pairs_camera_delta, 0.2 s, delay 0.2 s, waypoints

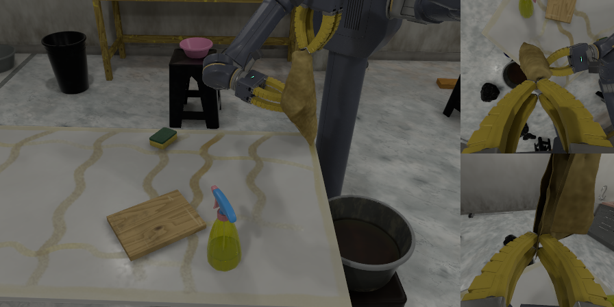R 167 -137 1175, 85 43 -30, -49 49 -71, 0. L 196 -256 1052, -11 80 59, -73 -46 50, 0. Camera 902, 0 -82 -57

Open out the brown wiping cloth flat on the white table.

R: position x=-1 y=+3 z=+3 rotation rx=+0.0 ry=+0.7 rz=+0.3 grip=-1 | L: position x=+0 y=+0 z=+0 rotation rx=+0.0 ry=+0.4 rz=+0.3 grip=+1
